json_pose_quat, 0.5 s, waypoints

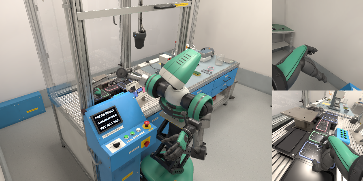R 301 -774 76, -1 -45 -90, -100 1 1, 38, tips 15 11 113, 15 85 115, 7 45 63, -10 42 56, -22 42 51. L 498 263 316, 69 -52 -50, -67 -73 -16, 96, tips 15 12 123, 21 -106 124, 4 -106 125, -13 -107 122, -28 -104 102. Base. Camera 1105 687 1093, -59 -63 -51, -74 68 1
{"right": {"position": [0.301, -0.774, 0.076], "rotation": [0.166, 0.686, -0.690, 0.158], "gripper": 0.038, "thumb": [0.015, 0.011, 0.113], "index": [0.015, 0.085, 0.115], "middle": [0.007, 0.045, 0.063], "ring": [-0.010, 0.042, 0.056], "little": [-0.022, 0.042, 0.051]}, "left": {"position": [0.498, 0.263, 0.316], "rotation": [0.115, 0.791, -0.352, 0.488], "gripper": 0.096, "thumb": [0.015, 0.012, 0.123], "index": [0.021, -0.106, 0.124], "middle": [0.004, -0.106, 0.125], "ring": [-0.013, -0.107, 0.122], "little": [-0.028, -0.104, 0.102]}, "base": [0.000, 0.000, 0.000]}

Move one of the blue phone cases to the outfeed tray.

{"right": {"position": [0.298, -0.774, 0.086], "rotation": [0.165, 0.686, -0.691, 0.157], "gripper": 0.040, "thumb": [0.015, 0.010, 0.115], "index": [0.015, 0.087, 0.118], "middle": [0.007, 0.045, 0.064], "ring": [-0.010, 0.043, 0.056], "little": [-0.022, 0.042, 0.052]}, "left": {"position": [0.497, 0.262, 0.316], "rotation": [0.115, 0.789, -0.351, 0.491]}, "base": [0.000, 0.000, 0.001]}
